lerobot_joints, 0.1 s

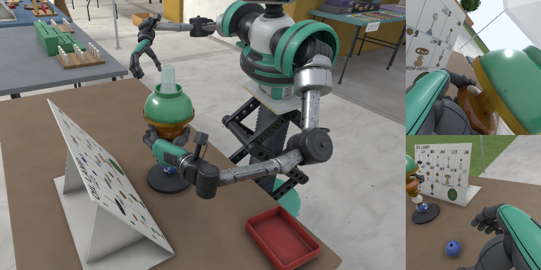R joints 47 71 -33 112 112 -55 16, 475 -169 203, -28 64 -72, 92 40 0, 72, tips 15 3 124, 21 90 125, 4 90 125, -12 91 122, -27 92 108. L joints 32 43 -9 75 131 -78 5, 520 237 183, -37 -93 -2, -93 37 0, 85, tips 16 3 124, 24 -99 126, 6 -95 125, -10 -40 63, -21 -39 57. Torso joints 202. Base. Camera 712 898 618, -34 -76 -55, -92 38 5
{"right_j1.pos": 46.9, "right_j2.pos": 71.0, "right_j3.pos": -33.4, "right_j4.pos": 112.0, "right_j5.pos": 111.7, "right_j6.pos": -55.4, "right_j7.pos": 16.0, "right_grip.pos": 75, "right_thumb_x.pos": 15.0, "right_thumb_y.pos": 3.3, "right_thumb_z.pos": 124.0, "right_index_x.pos": 21.0, "right_index_y.pos": 90.2, "right_index_z.pos": 125.1, "right_middle_x.pos": 4.1, "right_middle_y.pos": 90.3, "right_middle_z.pos": 125.3, "right_ring_x.pos": -12.4, "right_ring_y.pos": 91.3, "right_ring_z.pos": 121.6, "right_little_x.pos": -27.3, "right_little_y.pos": 92.1, "right_little_z.pos": 107.9, "left_j1.pos": 32.0, "left_j2.pos": 42.8, "left_j3.pos": -9.1, "left_j4.pos": 75.3, "left_j5.pos": 131.4, "left_j6.pos": -78.4, "left_j7.pos": 4.7, "left_grip.pos": 89, "left_thumb_x.pos": 16.5, "left_thumb_y.pos": 3.0, "left_thumb_z.pos": 124.2, "left_index_x.pos": 24.2, "left_index_y.pos": -99.5, "left_index_z.pos": 126.3, "left_middle_x.pos": 6.1, "left_middle_y.pos": -94.9, "left_middle_z.pos": 125.3, "left_ring_x.pos": -9.7, "left_ring_y.pos": -40.0, "left_ring_z.pos": 62.9, "left_little_x.pos": -20.6, "left_little_y.pos": -38.7, "left_little_z.pos": 57.0, "t1.pos": 201.7, "forward.pos": 0.0, "left.pos": 0.0, "turn_left.pos": 0.0}

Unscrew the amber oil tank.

{"right_j1.pos": 47.0, "right_j2.pos": 70.9, "right_j3.pos": -33.4, "right_j4.pos": 112.0, "right_j5.pos": 111.6, "right_j6.pos": -55.5, "right_j7.pos": 16.1, "right_grip.pos": 75, "right_thumb_x.pos": 15.1, "right_thumb_y.pos": 3.0, "right_thumb_z.pos": 124.0, "right_index_x.pos": 21.0, "right_index_y.pos": 90.4, "right_index_z.pos": 125.1, "right_middle_x.pos": 4.0, "right_middle_y.pos": 89.7, "right_middle_z.pos": 125.3, "right_ring_x.pos": -12.5, "right_ring_y.pos": 91.1, "right_ring_z.pos": 121.6, "right_little_x.pos": -27.1, "right_little_y.pos": 92.0, "right_little_z.pos": 108.0, "left_j1.pos": 9.1, "left_j2.pos": 47.1, "left_j3.pos": 2.2, "left_j4.pos": 97.5, "left_j5.pos": 131.8, "left_j6.pos": -50.0, "left_j7.pos": 7.7, "left_grip.pos": 73, "left_thumb_x.pos": 13.9, "left_thumb_y.pos": -13.9, "left_thumb_z.pos": 125.2, "left_index_x.pos": 23.2, "left_index_y.pos": -96.3, "left_index_z.pos": 126.9, "left_middle_x.pos": 6.1, "left_middle_y.pos": -88.5, "left_middle_z.pos": 125.2, "left_ring_x.pos": -9.7, "left_ring_y.pos": -40.0, "left_ring_z.pos": 60.1, "left_little_x.pos": -20.1, "left_little_y.pos": -39.8, "left_little_z.pos": 54.7, "t1.pos": 201.1, "forward.pos": 0.0, "left.pos": 0.0, "turn_left.pos": 0.0}
